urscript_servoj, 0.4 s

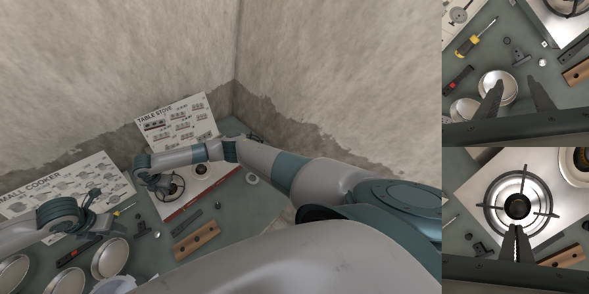R joints 56 -1 -88 86 56 -90 113, 481 135 136, 0 -1 -100, -46 -89 0, 5. L joints 55 68 -90 135 57 -77 56, 365 330 187, 0 0 -100, -26 -97 0, 53. Torso joints 934. Base. Camera 127 -23 853, 58 -22 -78, -35 -94 0
servoj([0.9831, -0.0166, -1.5305, 1.4991, 0.9761, -1.5770, 1.9761]) # right
rq_move(246) # right
servoj([0.9659, 1.1852, -1.5742, 2.3501, 0.9989, -1.3401, 0.9704]) # left
rq_move(149) # left
set_torso([0.934])
set_base([0.000, 0.000, 0.0000])

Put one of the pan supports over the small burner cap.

servoj([0.9645, -0.0194, -1.5399, 1.4690, 0.9595, -1.5534, 1.9597]) # right
rq_move(206) # right
set_base([0.000, 0.000, 0.0002])
